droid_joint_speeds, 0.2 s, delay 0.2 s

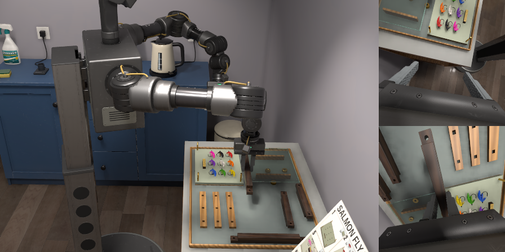R joints 96 35 -116 104 -67 -1 -94, 504 -266 921, 0 -1 -100, -95 30 -1, 21. L joints 93 33 -106 95 -56 19 50, 527 148 973, -12 -43 -90, -96 27 0, 110. Torso joints 793. Base. Camera -81 -1517 1850, 24 84 -48, 96 -26 1

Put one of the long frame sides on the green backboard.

[-0.04, -0.49, 0.04, -0.19, 0.01, 0.05, 0.27, 1.00, -0.01, 0.00, 0.00, 0.01, 0.01, -0.02, 0.00, 0.00, 0.009, 0.000, 0.000, 0.00]
